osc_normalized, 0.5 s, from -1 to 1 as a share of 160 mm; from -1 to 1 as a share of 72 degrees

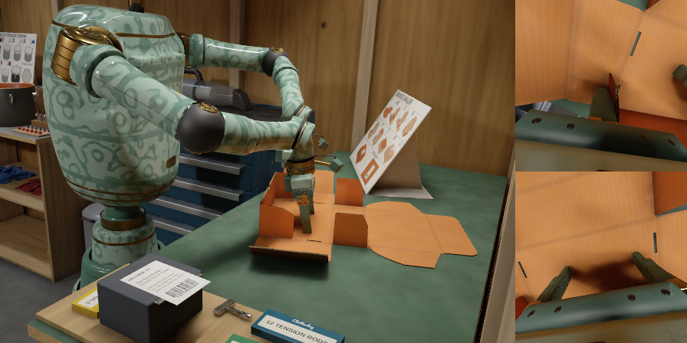R 537 -69 16, 18 1 -98, 6 -100 0, 109. L 461 109 26, -2 -4 -100, 7 -100 4, 0. Base. Camera 636 -1110 450, -21 93 -29, 97 22 3

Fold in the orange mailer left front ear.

[0.000, 0.000, 0.000, 0.000, 0.000, 0.000, -1.00, -0.099, -0.423, 0.001, -0.088, -0.003, 0.002, 0.99, 0.000, 0.000, 0.000]
